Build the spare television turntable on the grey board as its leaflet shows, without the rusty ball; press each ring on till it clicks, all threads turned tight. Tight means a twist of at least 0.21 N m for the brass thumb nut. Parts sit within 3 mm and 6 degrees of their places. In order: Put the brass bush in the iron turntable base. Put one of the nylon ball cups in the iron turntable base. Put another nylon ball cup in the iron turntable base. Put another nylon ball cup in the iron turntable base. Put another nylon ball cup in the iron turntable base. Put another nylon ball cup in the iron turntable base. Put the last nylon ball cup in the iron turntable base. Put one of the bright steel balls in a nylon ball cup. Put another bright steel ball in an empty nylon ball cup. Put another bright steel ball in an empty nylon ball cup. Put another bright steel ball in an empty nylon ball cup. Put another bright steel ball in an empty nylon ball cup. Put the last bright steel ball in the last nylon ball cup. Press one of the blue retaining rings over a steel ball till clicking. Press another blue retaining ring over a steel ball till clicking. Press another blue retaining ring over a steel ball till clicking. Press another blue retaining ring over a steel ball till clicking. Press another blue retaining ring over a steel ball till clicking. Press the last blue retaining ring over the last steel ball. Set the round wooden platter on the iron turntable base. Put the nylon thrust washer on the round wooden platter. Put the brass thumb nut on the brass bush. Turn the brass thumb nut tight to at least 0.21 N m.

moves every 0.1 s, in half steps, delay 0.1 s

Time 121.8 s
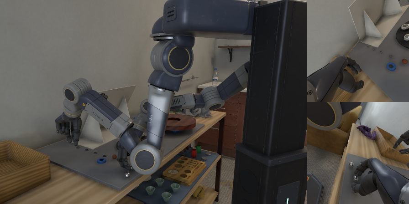C512 R479606453511598487422500438025t515527624i524566625m506567625r490540566l479539559e566547499 L424579450500600500562500421026t514474625i523433626m507433626r491460566l479461559e496574408

Rt500502500i500497500m500495500
Rt500502501i500497501m500496501
Rt500503500i500496500m500496500
Rt500499500i499500500m500499500
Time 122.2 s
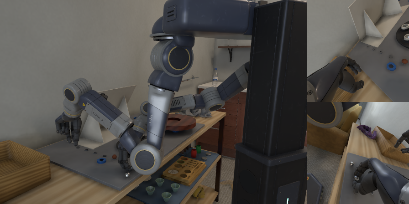C512 R479607453511599487422500438017t515530624i524562625m506562626r490540566l479539559e566548498 L424579450500600500562500421026t514474625i523433626m507433626r491460566l479461559e496574408

Rt500505499i499498499m500496499
R504496501t500509498i499496499m500494498r500500497l500500498
R504476501t501511497i500495498m500494497l501500497
R501450509501504503500t500508498i500496499m499495498r500500497
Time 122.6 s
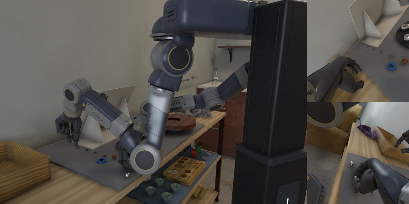C512 R479606454511598487422500438014t515532624i523561625m507560625r490540564l478539558e567547499 L424579450500600500562500421026t514474625i523433626m507433626r491460566l479461559e496574408

R504434539505510504500t500507498r500500497l501501498
R510434573507518504500m500496499r500500497l500500498e531478546
R513454597508524507500r500500497l500500498e541484547
R513480607511526506500t501509498i499496499m500495498r500500497l500500498e546494538
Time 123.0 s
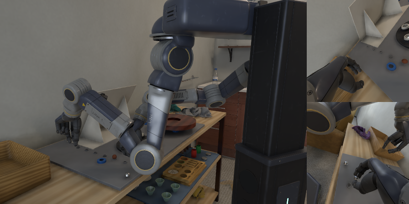C512 R479595462507599489417500444014t515532624i524560625m506560625r490540561l479540555e571544506 L424579450500600500562500421026t514474625i523433626m507433626r491460566l479461559e496574408

R511496602511526506500t500507498m500496498l500501498e539498528
R509502589511524506500i499497499r500501498l500501498
R508508572510520503500
R508512559508514502500r499501499l500501499
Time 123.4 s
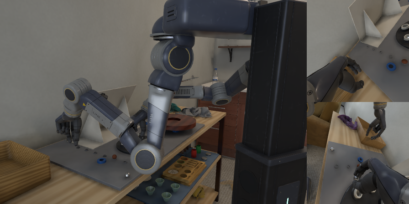C512 R481593485501600496408500461014t515532624i523560625m507560625r490540558l479541553e580544512 L425579450500600500562500421026t514474625i523433626m507433626r491460566l479461559e496574408

R506518540506510502500
R503518522504506501500
R504512508r500502499
hold
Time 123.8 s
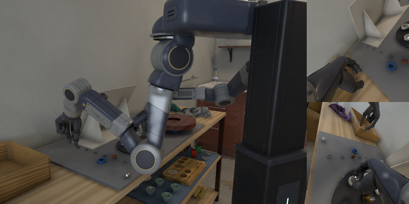C512 R482596495500600500405500469014t515532624i523560625m507560625r490541557l478542552e583545513 L425579450500600500562500421026t514474625i523433626m507433626r491460566l479461559e496574408

hold
hold
R502504501
R501510503
R502510501
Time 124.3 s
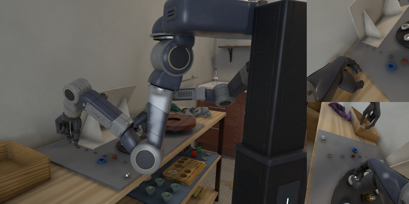C512 R482597495500600500405500469014t515532624i523560625m507560625r490543556l478542552e583545513 L424579450500600500562500421026t514474625i523433626m507433626r491460566l479461559e496574408

R503508499
R503504499
hold
hold
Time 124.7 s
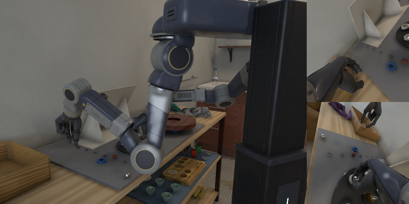C512 R482599495500600500405500469014t515532624i523560625m507560625r490543556l478542552e583546512 L425579450500600500562500421026t514474625i523433626m507433626r491460566l479461559e496574408

Rt500504499i500499500m500498500 L495494488500490500500
Rt500501500i500500501m500499500 L488492477500480500500
R503498499t500499500i500502500m500502500 L483494469500472500500
R503492499t500497500i500503500m500503500 L480496466500470500500
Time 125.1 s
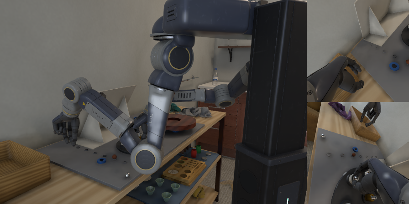C512 R482599495500600500405500469016t515530624i523561625m507561625r490543556l478542552e583546512 L422579446500600500572500430026t514474625i523433626m507433626r491460566l479461559e496574408

R502476492500498500500t500496500i500504500m500504500 L481498467500472500500
R500462479500490500500t500499500i500501500r500499501l500499501 L484500472500474500500
R496468442500470500500t500497500i500504500m500505500r500498504l501498503e472480501 L490502478500480500500
R491484405500450500500i500504500m500505500r500499503l500499503e455482490 L494504485500488500500
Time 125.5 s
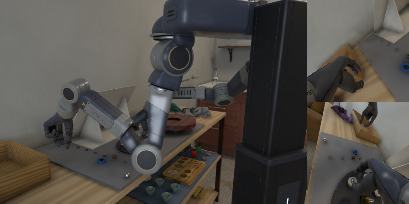C512 R481593489500600500409500459023t515527624i523564625m507565625r490541558l478541553e581543513 L418579440501600500583499445026t514474625i523433626m507433626r491460566l479461559e497574408

R488492387500442500500t500497500i500504500r500499507l501499506 L497502491500494500500
R490496383500440500500t500498500i500503500m500502500
R492498384500440500500
R490500387498440499500t500499500i500502500m500501500r500500502
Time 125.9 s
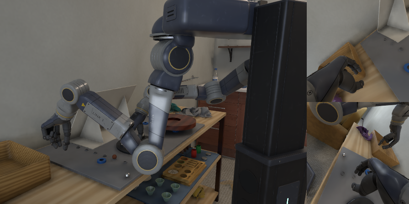C512 R479593467500600501432501427029t515525624i523569625m507569625r490540564l479539558e571542508 L417579439501600500585499447026t514474625i523433626m507433626r491460566l479461559e497574408

R492504396498444499500l500500501
R493508405499450502500t500499500e437480442
R494516422499460502500
R496522440500470500500
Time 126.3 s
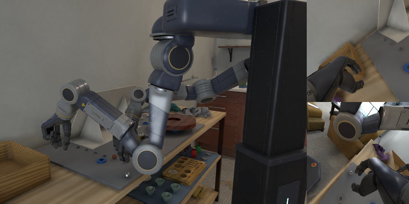C512 R476594445500600500466500406031t515524624i523570625m507570625r490540566l479539559e556538496 L417579439501600500585499447026t514474625i523433626m507433626r491460566l479461559e497574408

R500524462500480500500
R500522479499490502500
R502514492499496502500
hold
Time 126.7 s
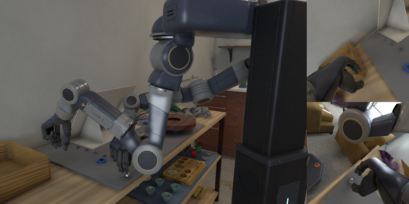C512 R476599438500600500479500402032t515524624i523570625m507570625r490540566l479539560e550537487 L417579439501600500585499447026t514474625i523433626m507433626r491460566l479461559e497574408

hold
hold
R503512503
R506524508
R506526506
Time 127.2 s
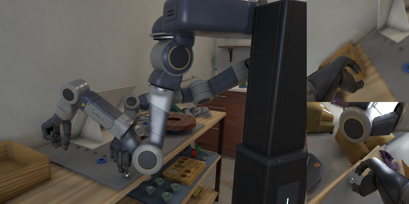C512 R476602439500600500479500402032t515524624i523570625m507570625r490540566l479539560e551539486 L417579439501600500585499447026t514474625i523433626m507433626r491460566l479461559e497574408

R503524503t500504500i500497500m500496500
R503522499t500505500i500490500m500495500
R503516499m500495500
Rt500504500i500495500m500495500
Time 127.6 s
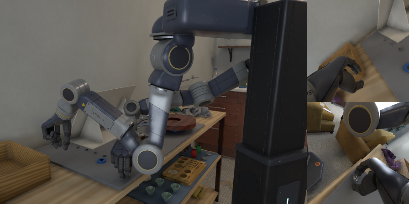C512 R476607440500600500479500402023t515527624i524564625m507566625r490540566l479539560e551540484 L417579439501600500585499447026t514474625i523433626m507433626r491460566l479461559e497574408

Rt500504500i500498500m500495500
hold
R504500499t500500499m500499500
Rt500504498i500498499m499497498r500500499l500500499
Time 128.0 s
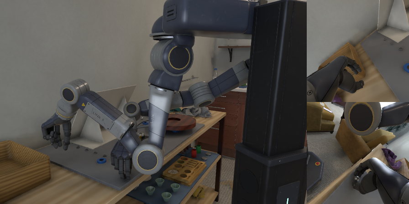C512 R476607440500600500479500402016t515530624i523561625m507562626r490540566l479539560e551540484 L417579439501600500585499447026t514474625i523433626m507433626r491460566l479461559e497574408

Rt501505499i500497499r500500497l500500497
hold
Rt500506499r500500497l501500497
R502484501m500497499r500500497
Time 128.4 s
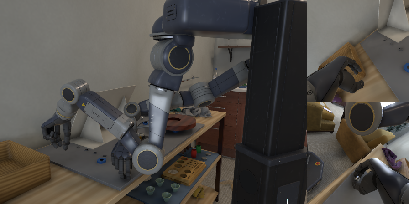C512 R476607440500600500479500402014t515531624i524559625m506561625r490540563l478539557e551540484 L417579439501600500585499447026t514474625i523433626m507433626r491460566l479461559e497574408

R503458503500504500500t500507498i499497499l501501498
R512438527500518500500m500496499r500500497l500501498e523490558
R525434565500538500500t500506499l500500498
R537450592501554498500r500501497l500500498
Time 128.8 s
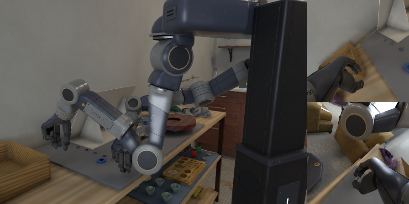C512 R477598444500600500470500405013t515532624i523559625m506561625r490540559l479540554e557539496 L417579439501600500585499447026t514474625i523433626m507433626r491460566l479461559e497574408

R543472602500562500500t500508498i499496499m500495498l500501498
R541486602500564500500t500509497
R539494599500566500500t500510497i499496499r500501499l500501499
R541500602501566498500t500509497m500495498l500501499e588518535
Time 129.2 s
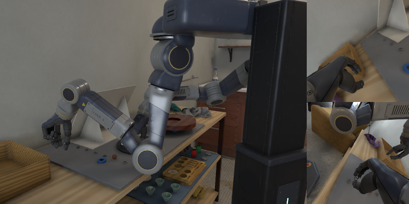C512 R485593464500600500434500425013t515532624i523559625m506561625r490541557l478541552e573543508 L418579440501600500585499447026t514474625i523433626m507433626r491460566l479461559e497574408

R540500603499564497500r499501499e582516527
R539500601500562500500r499501499e575518516
R537502594500560500500e566518505
R534506585500552500500
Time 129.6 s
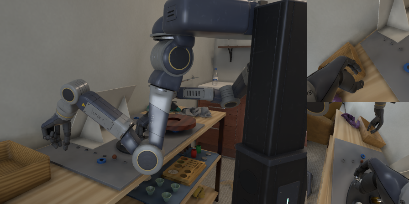C512 R494593489500600500405500470013t515532624i523559625m506561625r490542556l478542551e596549514 L417579439501600500585499447026t514474625i523433626m507433626r491460566l479461559e497574408

R530512571501544498500
R523516554501534498500
R514518534501522498500t500507498i500496499
R509516518502512501500t499506499i500497499m500496499
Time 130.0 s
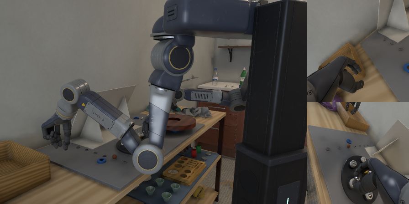C512 R499596503500600499400500500013t515532624i523559625m506561625r490543556l478542551e603552512 L417579439501600500585499447026t514474625i523433626m507433626r491460566l479461559e497574408

R504506506502504501500
hold
Rt500506498
Ri500498499m500497498
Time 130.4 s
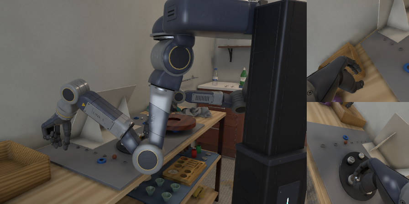C512 R500597505500600500400500504013t514531624i523558625m506561626r490543556l478542551e603553511 L417579439501600500585499447026t514474625i523433626m507433626r491460566l479461559e497574408

R503504497t501505499i500499500r500500501l501499501
R502510492t501506499
R502512492i499498499m500496499
Rt500507498i499496499m500495499
